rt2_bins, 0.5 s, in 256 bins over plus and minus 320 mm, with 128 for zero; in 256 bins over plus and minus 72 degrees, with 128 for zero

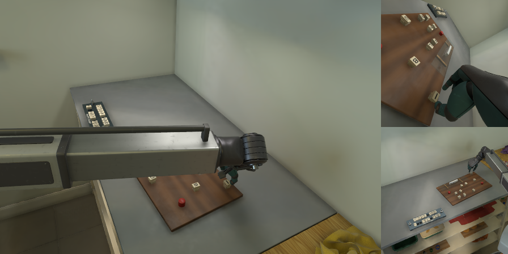R 772 -322 60, 22 -7 -97, 30 95 0, 15, tips 16 24 122, 15 71 123, 6 36 87, -9 31 78, -18 32 70. Base. Camera 216 -673 654, 60 59 -54, 72 -69 6

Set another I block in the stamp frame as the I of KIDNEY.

0 128 129 124 128 128 129 217 128 128 128 128 128 128 128 128 128 128 128 128 128 128 128 128 128 128
